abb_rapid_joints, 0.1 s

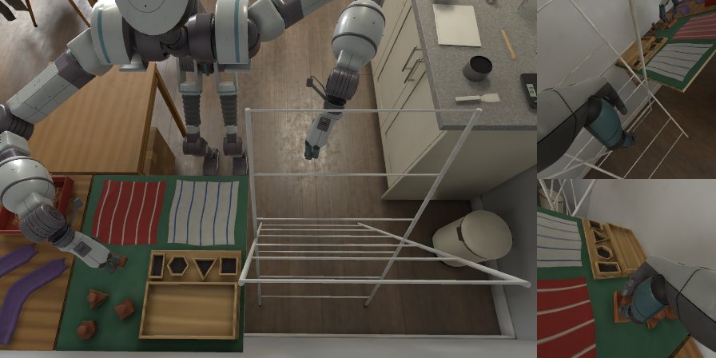R joints 91 56 -58 103 82 -63 -10, 756 -233 90, -1 0 -100, 65 76 -1, 17, tips 21 41 152, 30 77 154, 5 78 154. L joints 93 124 -67 141 102 -40 -5, 396 455 192, 1 0 -100, -93 38 -1, 28, tips 21 -24 153, 22 -91 154, 8 -54 93. Torso joints 376. Base. Camera 924 312 1210, -37 -1 -93, -1 100 -1
T_ROB_R: MoveAbsJ [91.4,56.3,-58.0,102.7,81.6,-63.3,-9.5], vmax, fine, tool0;
T_ROB_R: g_MoveTo 16.6;
T_ROB_R: Set_thumb [21.3,40.8,151.9];
T_ROB_R: Set_index [29.6,77.2,154.0];
T_ROB_R: Set_middle [5.1,78.4,153.8];
T_ROB_L: MoveAbsJ [92.6,124.5,-66.9,141.1,102.4,-39.7,-5.2], vmax, fine, tool0;
T_ROB_L: g_MoveTo 27.9;
T_ROB_L: Set_thumb [21.4,-24.4,153.3];
T_ROB_L: Set_index [22.2,-91.1,154.4];
T_ROB_L: Set_middle [8.4,-54.3,92.9];
Set_torso [376.4];
Set_base [0.0,0.0,0.0];

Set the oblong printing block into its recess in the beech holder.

T_ROB_R: MoveAbsJ [91.6,55.4,-58.7,105.8,72.7,-63.4,5.4], vmax, fine, tool0;
T_ROB_R: g_MoveTo 2.0;
T_ROB_R: Set_thumb [24.3,63.3,144.4];
T_ROB_R: Set_index [29.6,61.5,148.5];
T_ROB_R: Set_middle [6.3,69.1,150.0];
T_ROB_L: g_MoveTo 27.7;
T_ROB_L: Set_thumb [21.5,-24.6,153.3];
T_ROB_L: Set_index [21.3,-91.4,154.3];
T_ROB_L: Set_middle [8.4,-54.3,93.4];
Set_base [-0.1,0.1,0.0];
